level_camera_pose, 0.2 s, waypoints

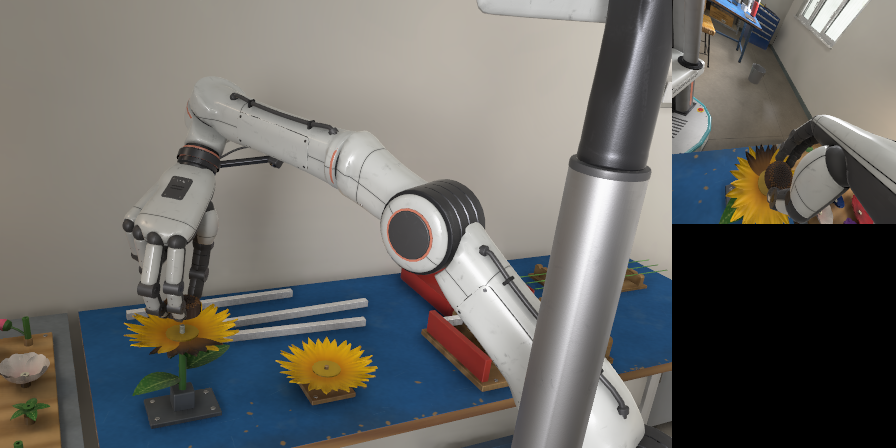R -192 461 880, 0 100 1, -32 1 -95, 45, tips 21 33 177, 34 98 178, 8 100 178, -14 60 79, -31 59 72. Base. Camera 659, 3 35 94, 100 -8 0
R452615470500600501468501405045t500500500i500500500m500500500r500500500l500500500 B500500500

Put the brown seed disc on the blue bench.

R454615473500600501467501406030t502525494i498488497m500488496l501500500
